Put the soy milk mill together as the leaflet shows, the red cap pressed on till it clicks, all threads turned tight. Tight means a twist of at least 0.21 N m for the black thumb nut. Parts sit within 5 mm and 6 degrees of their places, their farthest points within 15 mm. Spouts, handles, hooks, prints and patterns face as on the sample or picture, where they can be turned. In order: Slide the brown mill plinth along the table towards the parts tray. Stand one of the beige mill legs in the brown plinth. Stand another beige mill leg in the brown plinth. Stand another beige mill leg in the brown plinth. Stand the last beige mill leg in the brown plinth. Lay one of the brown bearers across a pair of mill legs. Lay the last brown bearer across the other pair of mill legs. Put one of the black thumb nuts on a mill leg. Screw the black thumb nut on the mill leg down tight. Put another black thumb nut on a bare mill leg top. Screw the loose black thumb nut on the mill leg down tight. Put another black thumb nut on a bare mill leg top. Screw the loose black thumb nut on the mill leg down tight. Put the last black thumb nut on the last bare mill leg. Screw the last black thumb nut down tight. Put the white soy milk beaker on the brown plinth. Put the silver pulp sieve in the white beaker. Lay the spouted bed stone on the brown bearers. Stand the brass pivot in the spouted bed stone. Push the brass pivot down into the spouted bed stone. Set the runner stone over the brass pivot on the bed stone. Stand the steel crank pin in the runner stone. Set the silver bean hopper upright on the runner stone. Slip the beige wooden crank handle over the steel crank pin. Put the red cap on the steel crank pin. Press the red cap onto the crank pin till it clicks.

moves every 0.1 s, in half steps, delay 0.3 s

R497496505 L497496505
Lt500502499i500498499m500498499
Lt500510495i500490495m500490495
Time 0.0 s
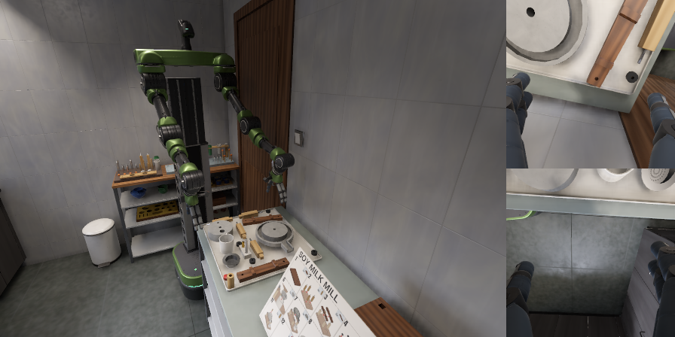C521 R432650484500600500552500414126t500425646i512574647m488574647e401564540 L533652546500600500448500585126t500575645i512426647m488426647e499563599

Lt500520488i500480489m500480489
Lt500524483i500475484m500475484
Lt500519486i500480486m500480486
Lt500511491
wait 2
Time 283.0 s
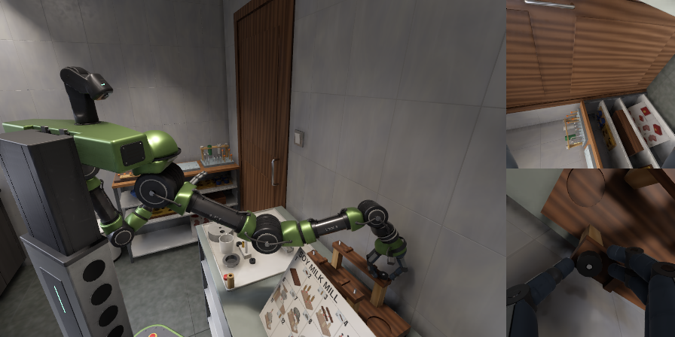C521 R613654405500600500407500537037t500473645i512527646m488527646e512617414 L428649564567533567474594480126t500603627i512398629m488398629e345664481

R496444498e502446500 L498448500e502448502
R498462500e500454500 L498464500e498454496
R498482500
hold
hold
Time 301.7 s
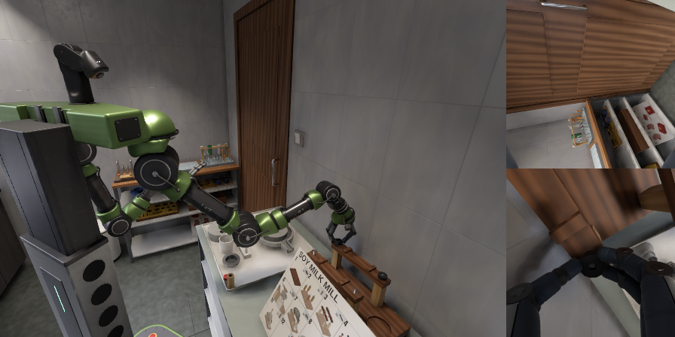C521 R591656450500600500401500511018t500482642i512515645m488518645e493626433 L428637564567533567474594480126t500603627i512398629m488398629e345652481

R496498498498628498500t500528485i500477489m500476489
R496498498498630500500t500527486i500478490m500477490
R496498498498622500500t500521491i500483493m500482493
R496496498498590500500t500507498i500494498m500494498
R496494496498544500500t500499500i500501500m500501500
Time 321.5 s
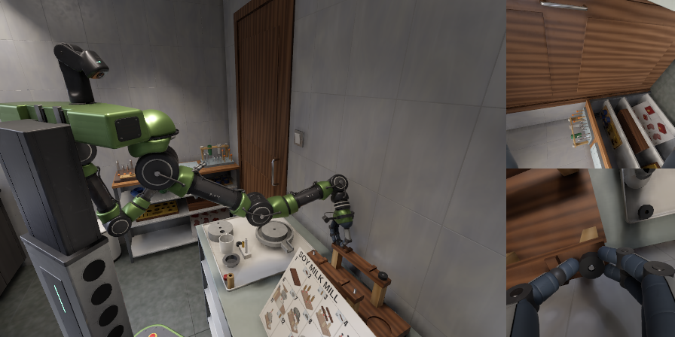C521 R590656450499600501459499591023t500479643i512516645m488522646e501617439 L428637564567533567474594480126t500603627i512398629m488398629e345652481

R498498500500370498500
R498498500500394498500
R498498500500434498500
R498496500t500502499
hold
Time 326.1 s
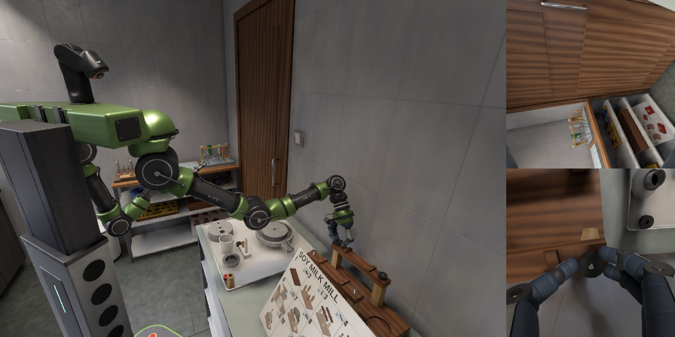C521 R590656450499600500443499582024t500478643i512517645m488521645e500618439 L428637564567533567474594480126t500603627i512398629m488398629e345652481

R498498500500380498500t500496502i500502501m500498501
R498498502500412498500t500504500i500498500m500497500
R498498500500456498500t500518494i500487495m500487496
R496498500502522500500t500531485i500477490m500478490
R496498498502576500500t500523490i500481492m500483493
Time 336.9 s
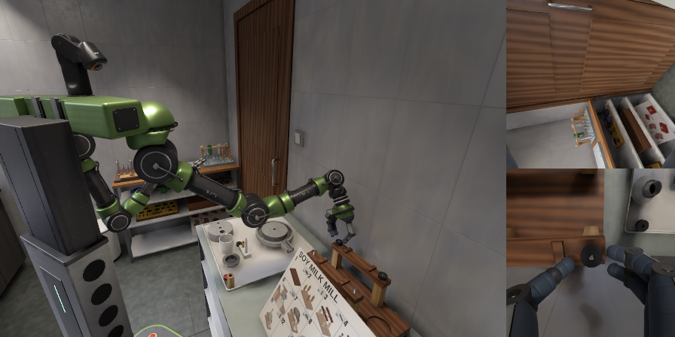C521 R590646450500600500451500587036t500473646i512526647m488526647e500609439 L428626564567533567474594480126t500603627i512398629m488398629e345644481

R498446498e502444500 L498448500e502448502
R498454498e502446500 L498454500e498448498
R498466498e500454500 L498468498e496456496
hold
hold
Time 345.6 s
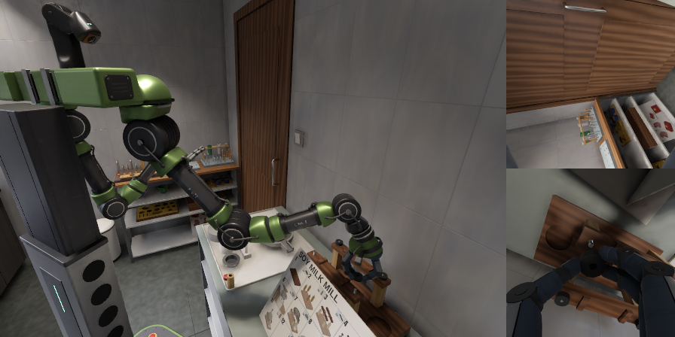C521 R584644390499600502416498555018t500483644i512517646m488517646e487611409 L428614564567533567474594480126t500603627i512398629m488398629e345629481

hold
R498510500500500502500
R496524502502500506500
R496536502502500508500
R496540502
R498536500
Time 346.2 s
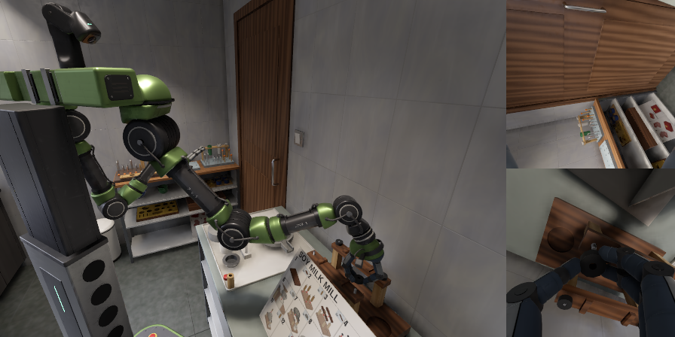C521 R584646390498600502417497555018t500483644i512517646m488517646e487611409 L428614564567533567474594480126t500603627i512398629m488398629e345629481

R496528500
R496518500
R496516500
R498518500
R496522500i500477489m500476489
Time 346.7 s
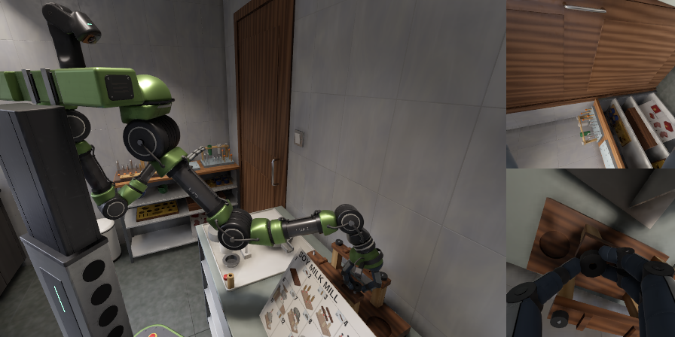C521 R584653390495600503417495555018t500483644i512517646m488517646e487611409 L428614564567533567474594480126t500603627i512398629m488398629e345629481

R496522500t500526488i500476489m500475489
Rt500529485i500475488m500474488
Rt500532482i500475489m500475489
hold
Rm500474489
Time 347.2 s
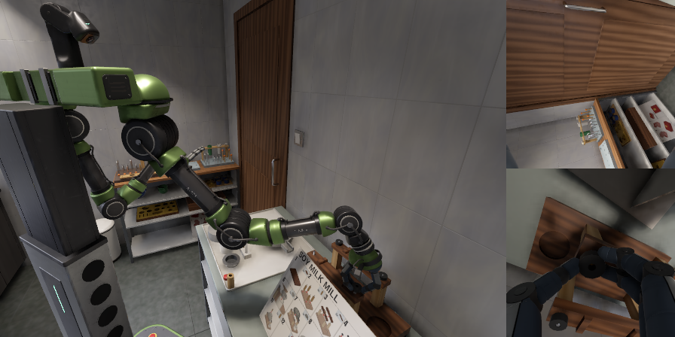C521 R584653390496600503417495555017t500482644i512516645m488517645e487611409 L427614564567533567474594480126t500603627i512398629m488398629e345629481

hold
R496510500
R496500498
R496488498
R496474498
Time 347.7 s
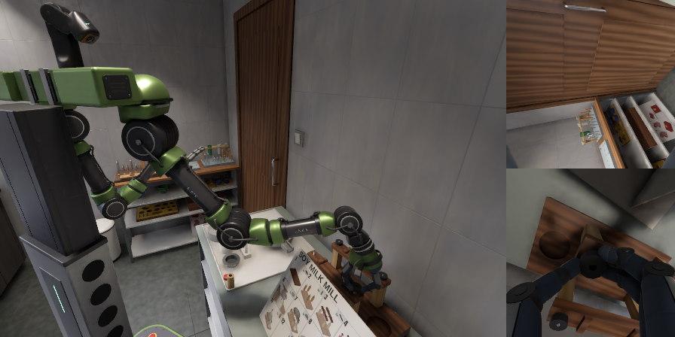C521 R584653390496600503417495555017t500483643i512517645m488517645e487611409 L427614564567533567474594480126t500603627i512398629m488398629e345629481

R496462500
R494454500
R494458500
R496466500
hold
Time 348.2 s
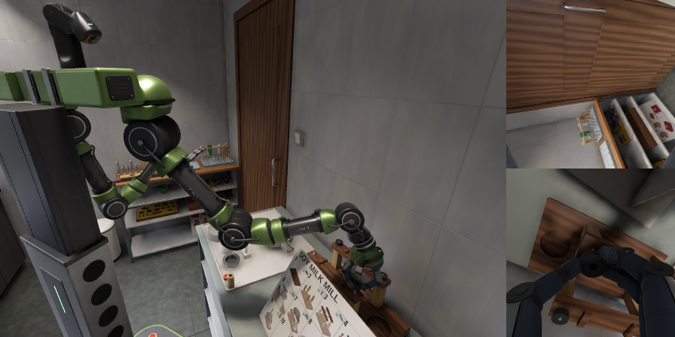C521 R584649390496600503417495555017t500483643i512517646m488518646e487611409 L428614564567533567474594480126t500603627i512398629m488398629e345629481

R500490498
R498496498
hold
hold
R496512500
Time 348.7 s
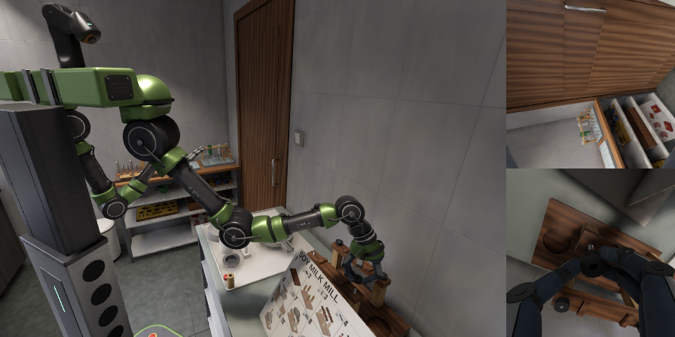C521 R584645390496600503417495555017t500483643i512517646m488518646e488610409 L428614564567533567474594480126t500603627i512398629m488398629e345629481

R496526498502500498500
R496538498502500496500
R496538498
R496530500
R496522500t500530484m500473487
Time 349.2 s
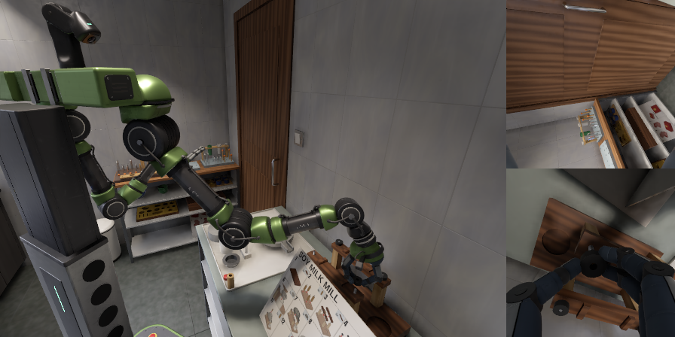C521 R583648390496600504417495555017t500483643i512517646m488518646e487611409 L428614564567533567474594480126t500603627i512398629m488398629e345629481

R498516500
R498516500
R498518500
R496522500
R496524500t500531483i500473487m500473487
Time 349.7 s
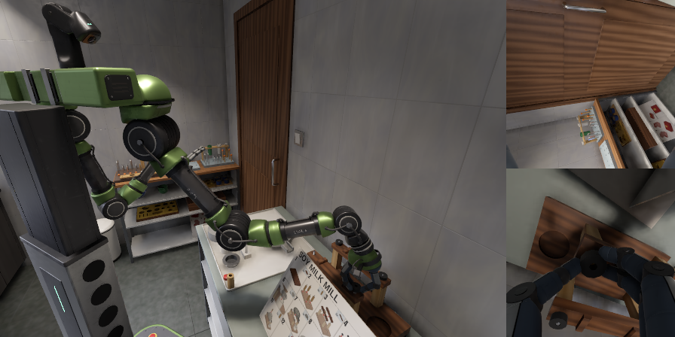C521 R583653390497600504417496555017t500483643i512517646m488518646e486612409 L428614564567533567474594480126t500603627i512398629m488398629e345629481

hold
hold
hold
Ri500474488m500474489
R496518500
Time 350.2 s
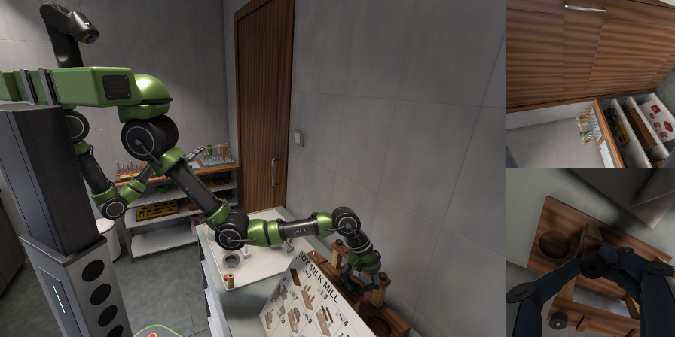C521 R583654390498600504416497555017t500483643i512517645m488517644e486612409 L427614564567533567474594480126t500603627i512398629m488398629e345629481

R496510500
R496500500
R498486500
R496474500
R496462500
R496454500
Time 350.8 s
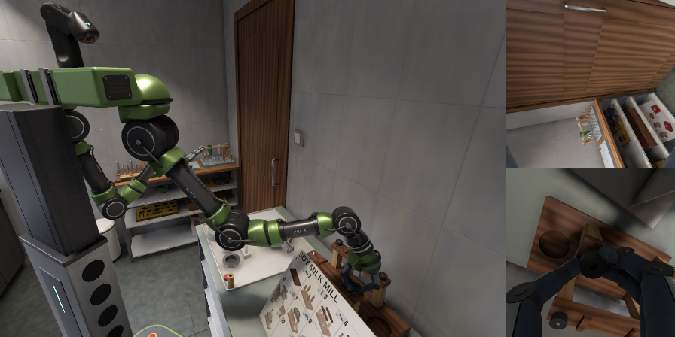C521 R583653390498600504417496555017t500483643i512517646m488518645e486612409 L428614564567533567474594480126t500603627i512398629m488398629e345629481

R496458500
R496466498
R498480498m500472488
R498490498
hold
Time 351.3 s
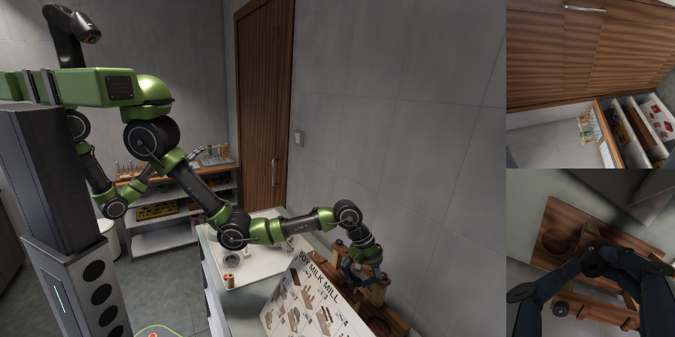C521 R583646390498600504416496555017t500483643i512517646m488518645e487611409 L428614564567533567474594480126t500603627i512398629m488398629e345629481

hold
hold
R496510500500502504500
R498524498502502506500
R498536498502500506500
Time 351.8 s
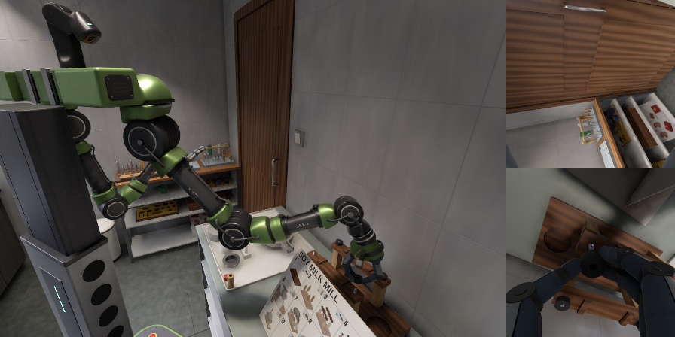C521 R583645390497600504417496555017t500483643i512517646m488518646e487611409 L428614564567533567474594480126t500603627i512398629m488398629e345629481

R498538498
R498532500500500502500
R498524500
R496518500
R496516500
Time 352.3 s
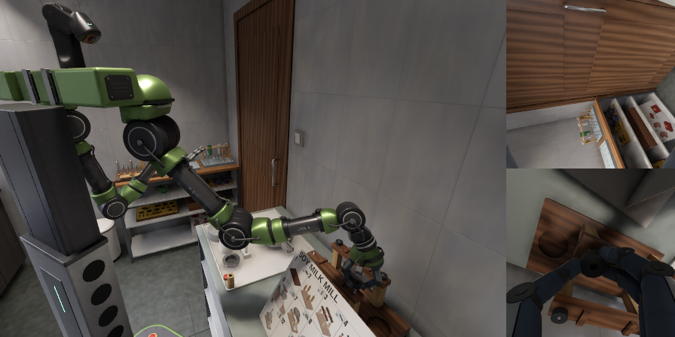C521 R583652390494600505417492555017t500483643i512517646m488518646e488610409 L428614564567533567474594480126t500603627i512398629m488398629e345629481

R496518500
R496522500
R496524500
hold
hold
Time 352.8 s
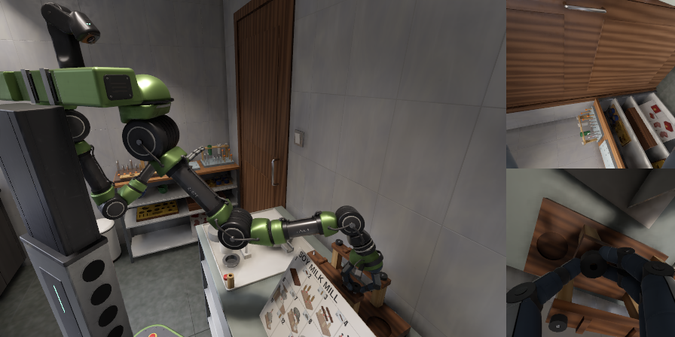C521 R583654390494600505417493555017t500484643i512517646m488518646e488610409 L427614564567533567474594480126t500603627i512398629m488398629e345629481

R496512500
R496500500
R496488500
R496474500
R496462500
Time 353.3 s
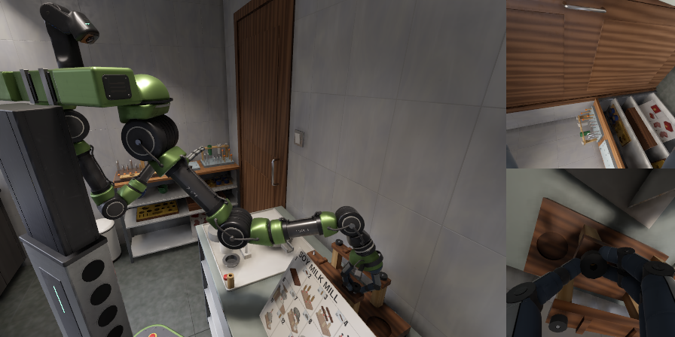C521 R583654390494600505417493555017t500484643i512517646m488518646e488610409 L428614564567533567474594480126t500603627i512398629m488398629e345629481

R496454498
R496458498
R496466498
hold
R498490500
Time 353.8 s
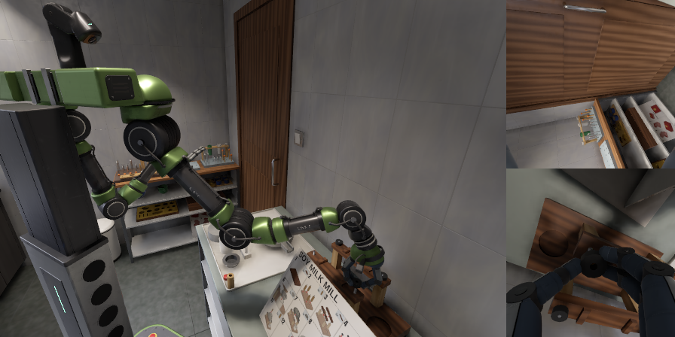C521 R583647390494600505417492555017t500484643i512517646m488518646e489610409 L428614564567533567474594480126t500603627i512398629m488398629e345629481

hold
hold
hold
R496510498498500498500
R496522498496498496500
R496536498494498494500
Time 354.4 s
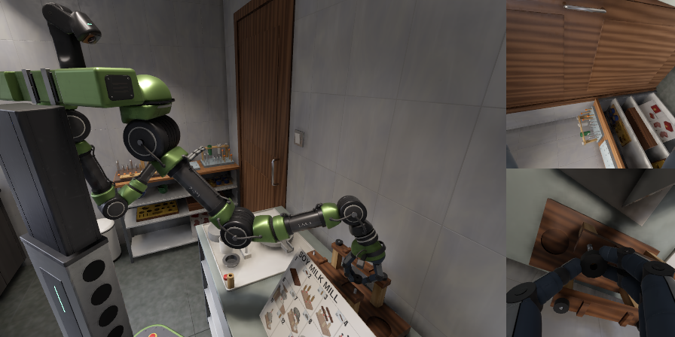C521 R583645390494600505417492555017t500484643i512517646m488518646e489609409 L428614564567533567474594480126t500603627i512398629m488398629e345629481

R496538498
R496532498
R496524500
R498516500
R498516500
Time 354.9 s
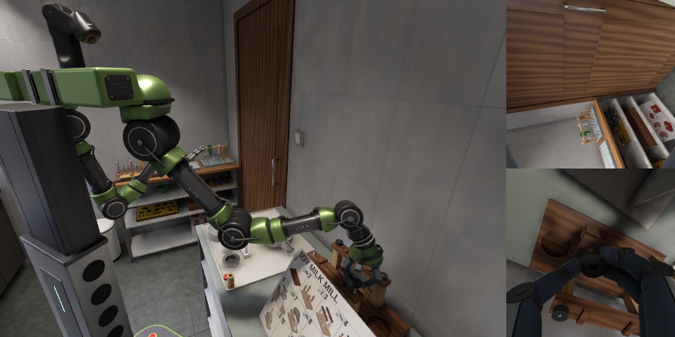C521 R583651390496600502417496555017t500484643i512517646m488518646e486611409 L428614564567533567474594480126t500603627i512398629m488398629e345629481

R498518498
R498522498
R498524500
hold
hold
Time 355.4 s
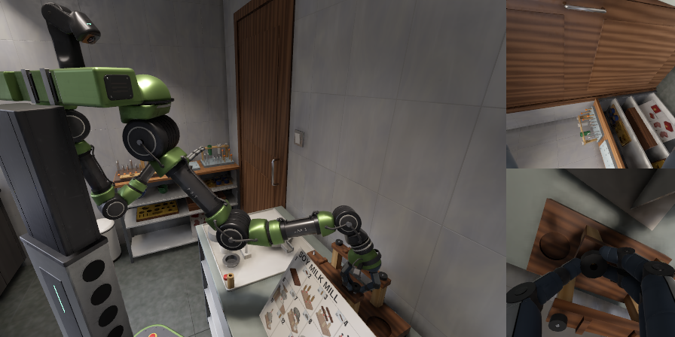C521 R583654390497600501416497555017t500484643i512518646m488518646e486611409 L427614564567533567474594480126t500603627i512398629m488398629e345629481

R498512500
R496500500 L502498498
R496488498
R496476498
R496462498
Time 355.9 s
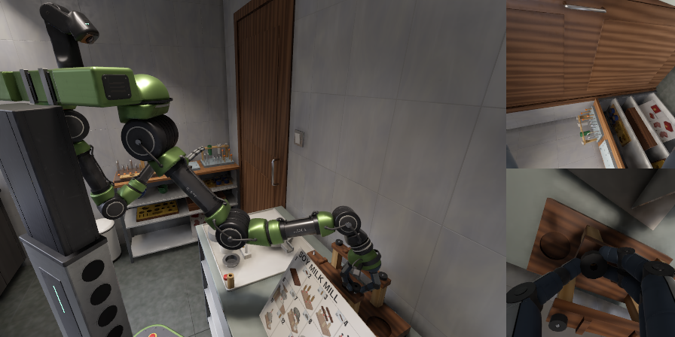C521 R583654390497600502416497555017t500484643i512518646m488518646e486611409 L427614564567533567474594480126t500603627i512398629m488398629e345629481

R496454500
R496456500
R496466500
R498478498
hold
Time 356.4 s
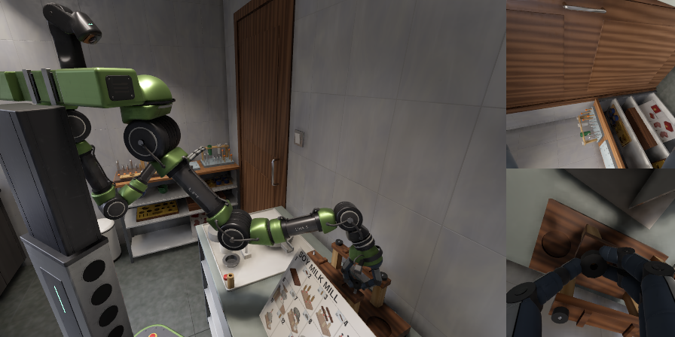C521 R583648390496600502417496555017t500484643i512518646m488518646e487611409 L428614564567533567474594480126t500603627i512398629m488398629e345629481

hold
hold
hold
R498506502500500504500
R500518504500500510500
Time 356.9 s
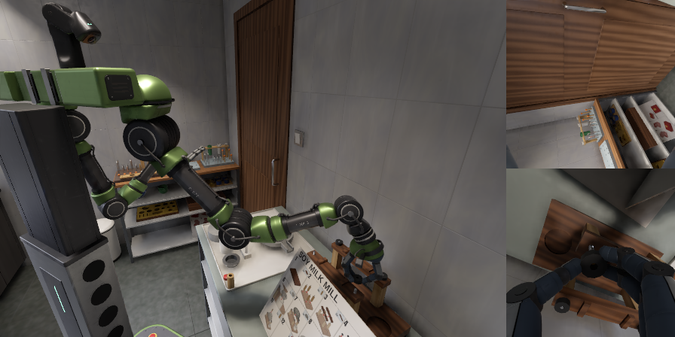C521 R583645390496600502417496555017t500484643i512518646m488518646e488610409 L428614564567533567474594480126t500603627i512398629m488398629e345629481

R500532504500502512500
R500538502
R498536500498500504500
R498528500
R496520498
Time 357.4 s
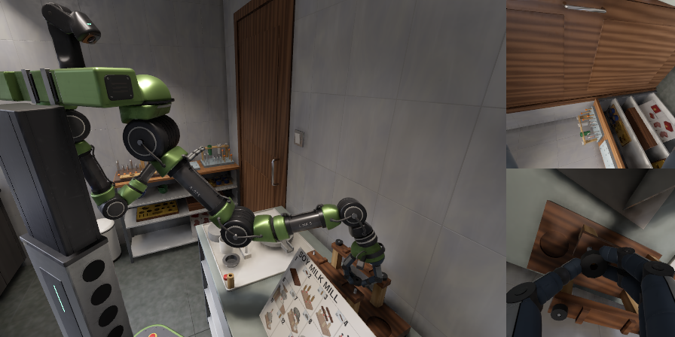C521 R584649391491600502417491556017t500484643i512518646m488518646e490609409 L428614564567533567474594480126t500603627i512398629m488398629e345629481

R496518498
R496518498
R498518500
R498512500
hold
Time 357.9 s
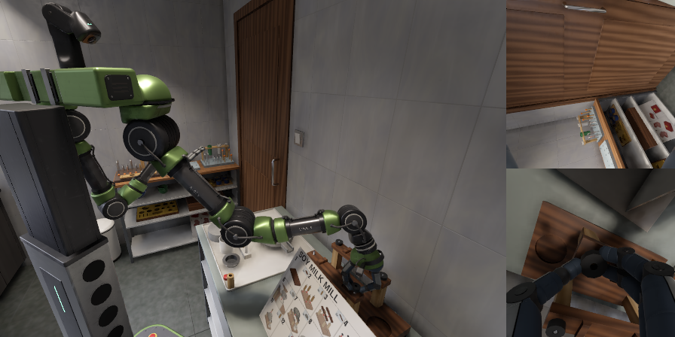C521 R584655391490599501417491555017t500484643i512518646m488518646e489609410 L428614564567533567474594480126t500603627i512398629m488398629e345629481

hold
Rt500523489i500480492m500479491
Rt500508497i500493498m500492498
Rt500499500i500501500m500501500
Rt500498500i500502500m500502500
Rt500497500i500503500m500503500
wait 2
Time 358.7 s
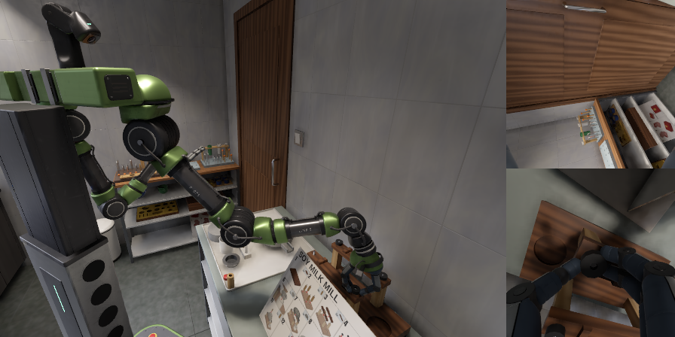C521 R584656391490599501417491555021t500481643i512520646m488520646e489609410 L428614564567533567474594480126t500603627i512398629m488398629e345629481

hold
Rt500501500
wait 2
R494492500500500488500t500495502
R490488500497506480500t500509498i500490497m500489497
R488490500497538480500t500522491i500479492m500479492
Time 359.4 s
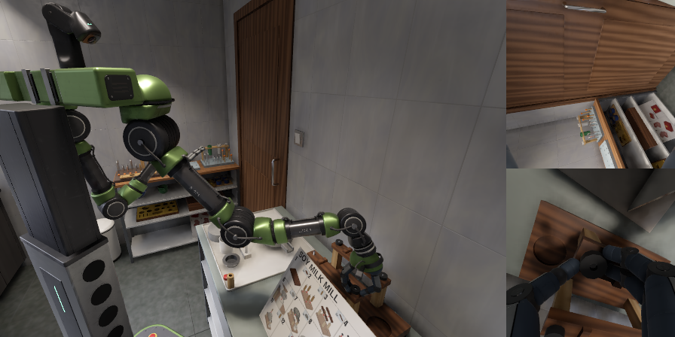C521 R584657391490599501417491555025t500480643i512522646m488522646e489609410 L428614564567533567474594480126t500603627i512398629m488398629e345629481

R492492500498576490500t500532483i500472488m500472488
R496494500500606496500t500529484i500477490m500476489
R498494500498616498500t500527486i500478491m500477490
R498494498498618500500t500525488i500480492m500479491
R498494498498618500500t500523489i500481493m500480492
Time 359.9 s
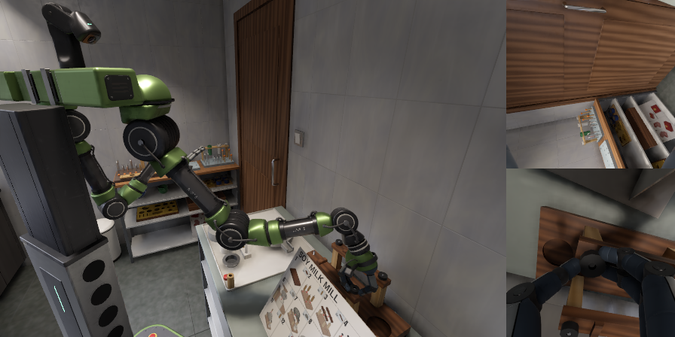C521 R583656391499600501440499580018t500482643i512517645m488517645e487611412 L428614564567533567474594480126t500603627i512398629m488398629e345629481

R496494498498618500500t500522490i500482493m500481493
R496496498498618500500t500521491m500482493
R496496498500618500500i500483494
R496496498500612500500t500516494i500487496m500487495
R494494496498582500500t500505498i500496499m500495499
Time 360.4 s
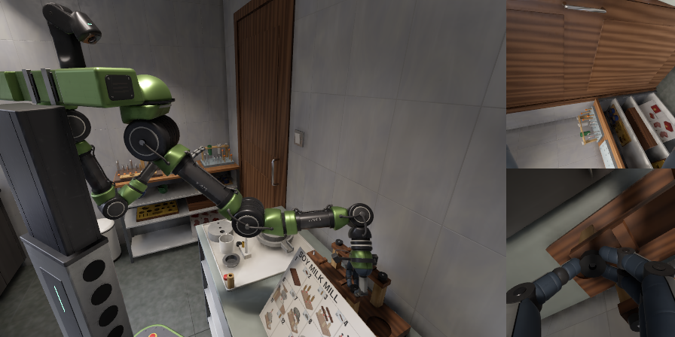C521 R583656391500600500523500597018t500482643i512517645m488517646e500599413 L428614564567533567474594480126t500603627i512398629m488398629e345629481

R494494498498540502500t500499500i500501500m500501500
R496494498500474500500t500498500i500502500m500502500
R498494500502420500500t500498500i500502500m500502500
R496496500500382500500
R496496500500368500500m500501500
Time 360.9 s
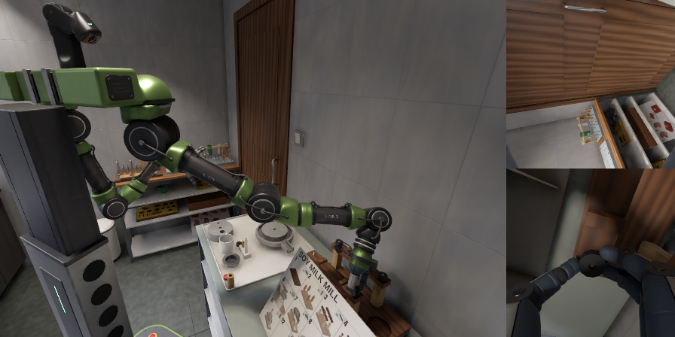C521 R583656391500600500566500575022t500480644i512519646m488519646e508588411 L428614564567533567474594480126t500603627i512398629m488398629e345629481

R496498498498366498500
R498498498500366498500t500501499
R498498498498366498500
R498498498498366500500t500503499i500499500m500499500
R498498498498366498500
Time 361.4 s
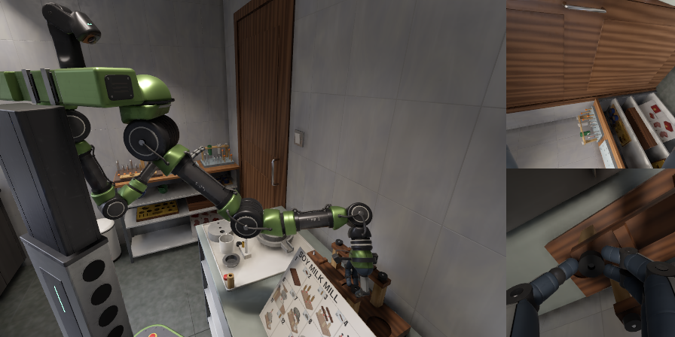C521 R583656391500600501471499596025t500478643i512520646m488521646e493606413 L428614564567533567474594480126t500603627i512398629m488398629e345629481

R498498500500372498500t500496502i500499501m500498501
R498498498500406498500t500508498i500492498m500491497
R498498498500454498500t500521491i500482493m500480492
R496498498500522500500t500532483i500474488m500473487
R496498498502578500500t500525488i500480491m500478491
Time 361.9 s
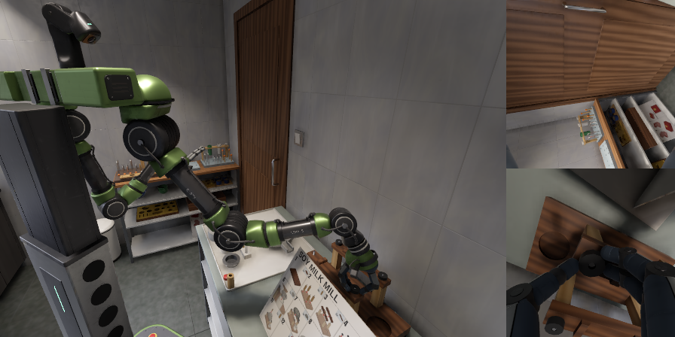C521 R583656391500600500408500538021t500480644i512517646m488519646e483614410 L428614564567533567474594480126t500603627i512398629m488398629e345629481

R496496500500614500500t500520492i500484494m500481493
R496496498500626500500t500518493i500485495m500482494
R496498498498628500500t500520492i500484494m500480493
R496498496498630500500t500523489i500482492m500478491
R498498498498630500500t500522490i500482492m500479491
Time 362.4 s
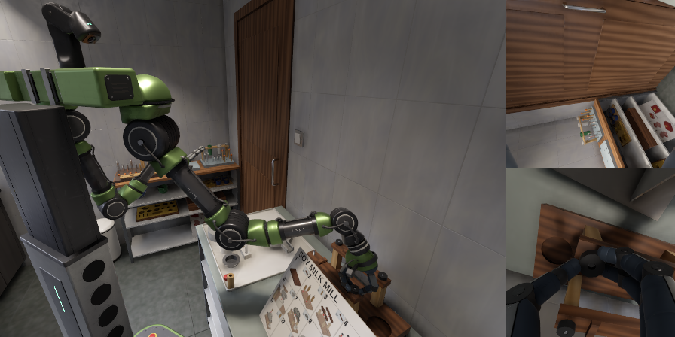C521 R583656391499600501439499579019t500481643i512516645m488518646e487611412 L428614564567533567474594480126t500603627i512398629m488398629e345629481

R498498498498630500500t500524489i500481491m500478490
R498498498498630500500t500523490i500481492m500478491
R496498498498624500500t500518493i500486495m500483494
R494496498498590502500t500506498i500495499m500494499
R494496498500544502500t500499500i500501500m500501500
